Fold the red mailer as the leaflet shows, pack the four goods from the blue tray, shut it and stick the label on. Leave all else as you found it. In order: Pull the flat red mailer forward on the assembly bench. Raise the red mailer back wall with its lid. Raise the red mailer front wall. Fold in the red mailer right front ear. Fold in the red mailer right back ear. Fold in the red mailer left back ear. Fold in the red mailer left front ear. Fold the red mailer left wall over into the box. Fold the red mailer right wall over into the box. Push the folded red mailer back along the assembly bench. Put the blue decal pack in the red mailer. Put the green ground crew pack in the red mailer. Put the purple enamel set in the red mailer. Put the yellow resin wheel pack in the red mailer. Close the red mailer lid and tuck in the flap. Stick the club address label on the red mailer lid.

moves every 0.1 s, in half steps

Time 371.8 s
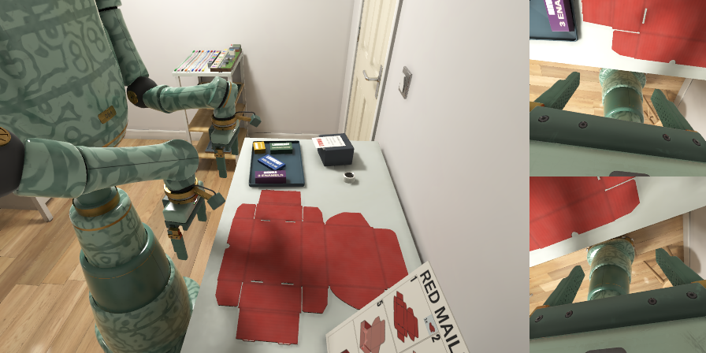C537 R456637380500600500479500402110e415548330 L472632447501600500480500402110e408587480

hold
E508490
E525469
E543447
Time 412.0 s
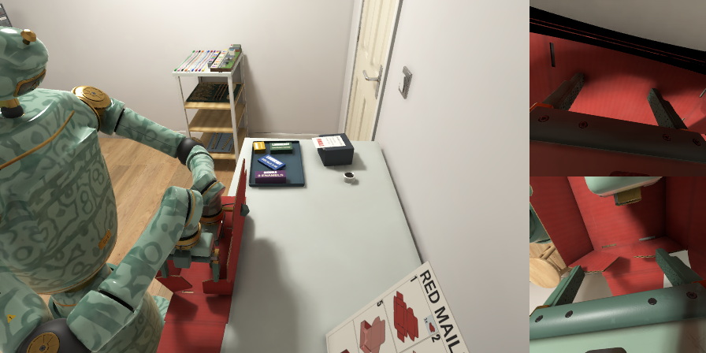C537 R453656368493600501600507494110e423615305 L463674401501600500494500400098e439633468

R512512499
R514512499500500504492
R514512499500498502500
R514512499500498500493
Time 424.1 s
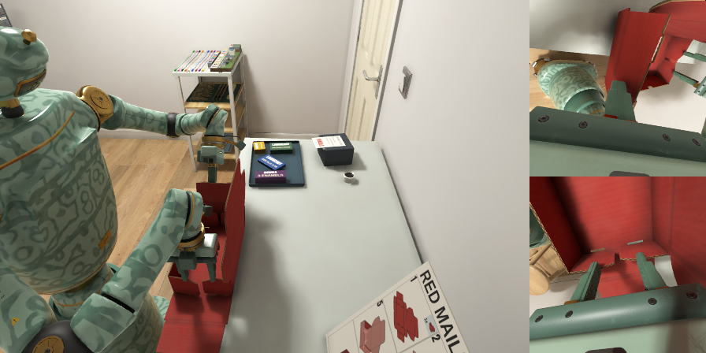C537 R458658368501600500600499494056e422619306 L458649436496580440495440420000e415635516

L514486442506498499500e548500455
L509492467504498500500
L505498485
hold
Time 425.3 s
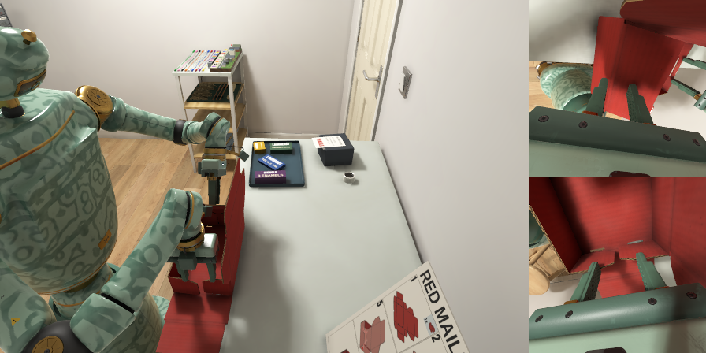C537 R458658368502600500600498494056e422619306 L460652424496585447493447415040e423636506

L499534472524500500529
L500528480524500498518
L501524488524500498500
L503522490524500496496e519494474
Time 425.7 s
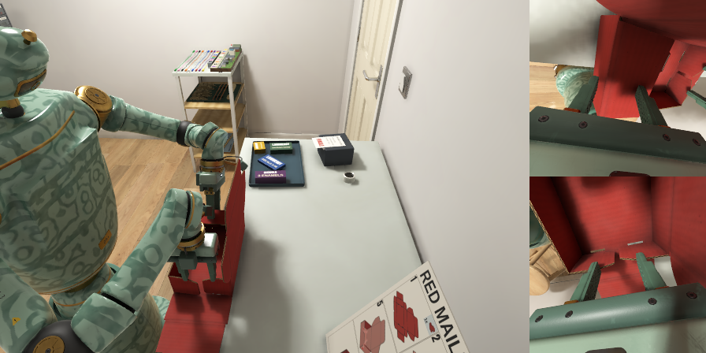C537 R458658368501600501600499494056e422619306 L460657420497593462492462408055e429634500

L507520493521496488500
L512516495518494480497
L514514497518494476500
L516514498517494474500
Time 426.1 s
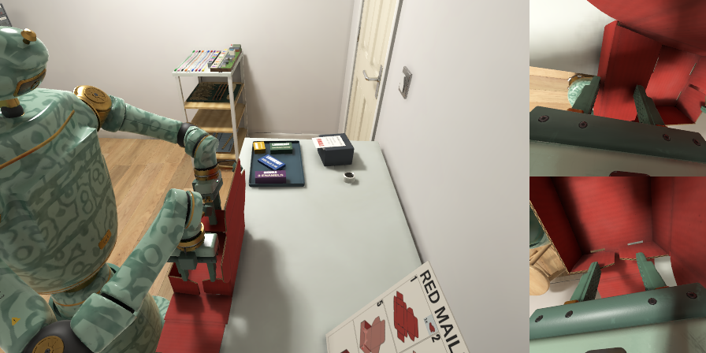C537 R458658368501600501600499494056e422619306 L462661420512596475492476403052e431634496

L518514498515494474500
L520514500515494474494
L522518500515496472500
L524522500513496473500
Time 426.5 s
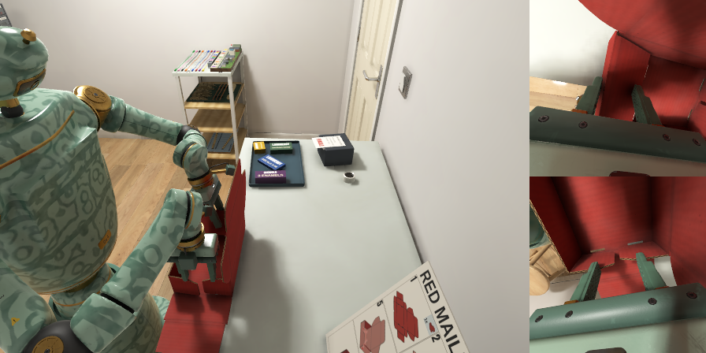C537 R458658368501600501600499494056e422619306 L466663420531594486491488401047e431635493

L524524500511498475500
L522526502510498477496
L522528502510498479500
L522530500508498481500
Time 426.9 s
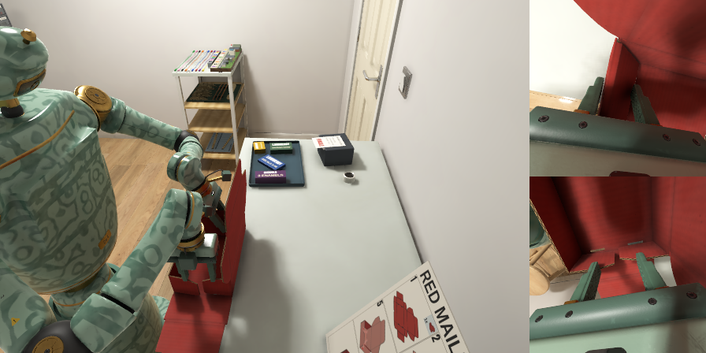C537 R458658368501600501600499494056e422619306 L470668420546588493492497400043e429639491

L520528498506500483500
L516522500505500487491
L511512505503500494500
L507506505502500498489
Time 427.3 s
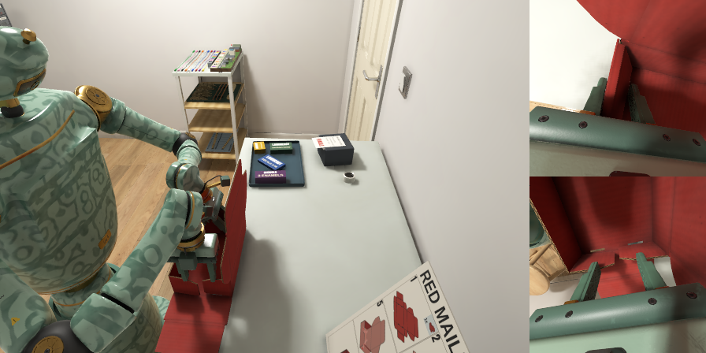C537 R458658368502600500600499494056e422619306 L472671421553585496492500400030e427641491

L505502512
L503500512502500500490
L504498516502498502490
L503498514502498502492
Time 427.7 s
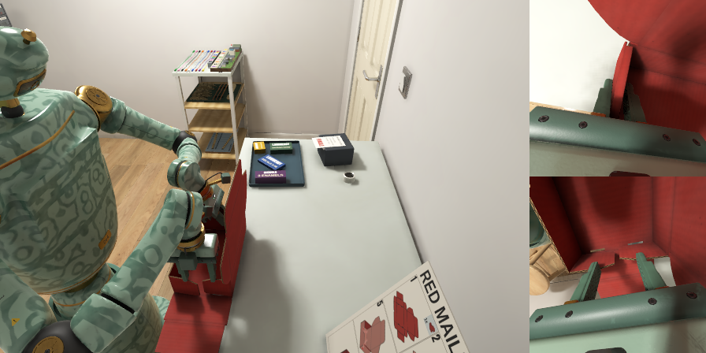C537 R458658368501600500600499494056e422619306 L472670423553585494491498400015e427641494

L503498512
hold
L505500508504500500493
L505500506504500500493
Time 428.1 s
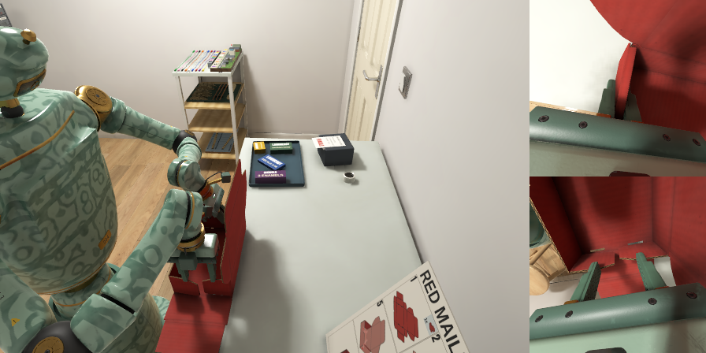C537 R458658368501600500600499494056e422619306 L472670423553585495491500400009e426640495

L504498502502498500495
hold
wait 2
L505502508500498500506
L505506510
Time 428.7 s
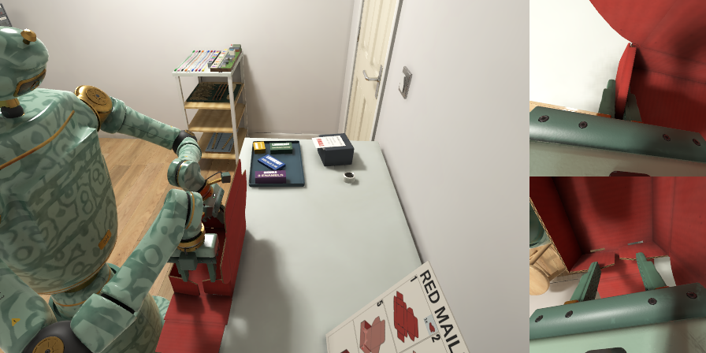C537 R458658368501600501600499494056e422619306 L472671423553585495491500400009e426640494

L505512510
L505520510
L505528510
L505534510502498500506
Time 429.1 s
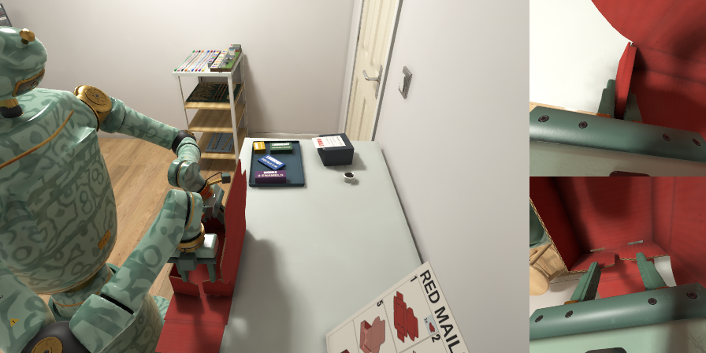C537 R458658368502600501600499494056e422619306 L472671424553584495491500400010e426641495

L505536510502498502500
L505534510
hold
L505532510
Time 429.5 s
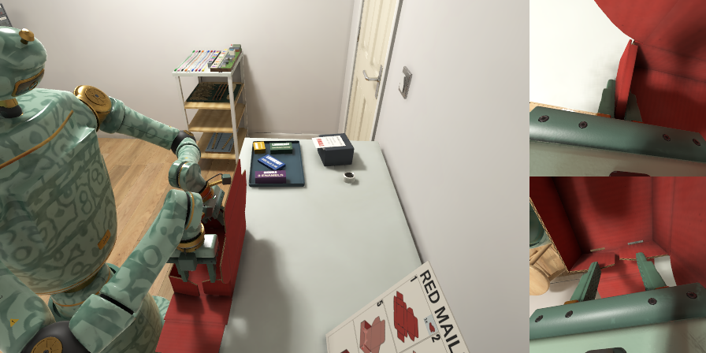C537 R458658368501600501600499494056e422619306 L472672424552585495491499400010e426641495

hold
hold
hold
L505526508502498498508
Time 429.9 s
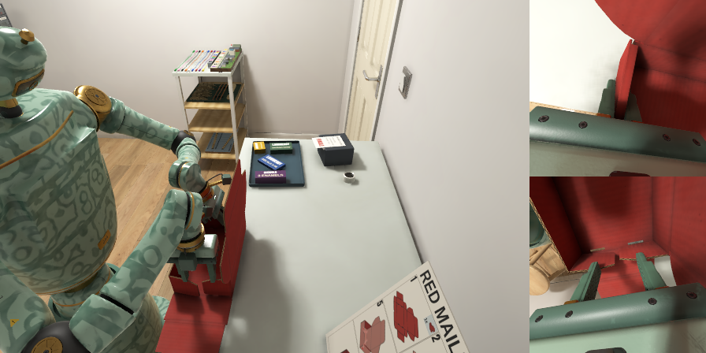C537 R458658368501600501600499494056e422619306 L472672424552585495491499400009e426641495

L505522506
L507520505
hold
hold
R495496494502506504497 L507520505502498498505
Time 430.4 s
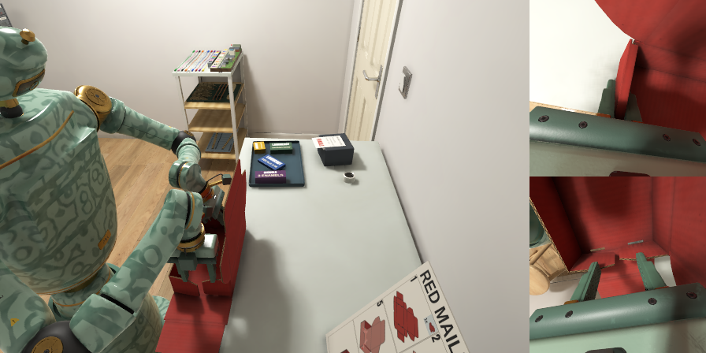C537 R458658367501600500600499494054e422619306 L472672424552585495491500400010e426641495

R491472487504518504500
R481458472512540503495
R467462457518560502500
R464478443523572508495e434492422
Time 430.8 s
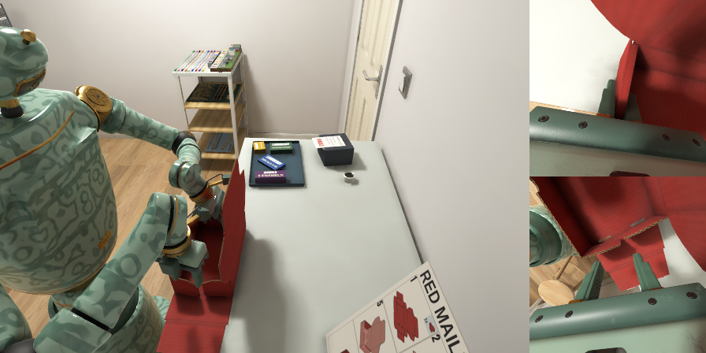C537 R452651360501599510593503463043e417613297 L472672424552585495492500400009e426641494

R466490441525574511500
R472506441526570515495
R476514440526566519500
R480520440528564521495
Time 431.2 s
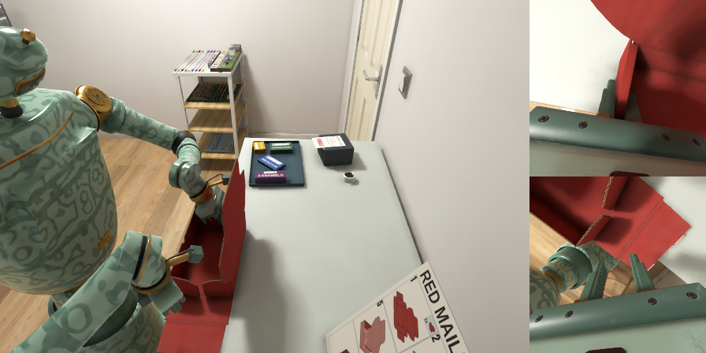C537 R446652348499596529562524425033e400614282 L472672424552585495492500400009e426641495

R480522440528566521500
R480524438528566521495
R482526438530564521500
R486538441532554521495
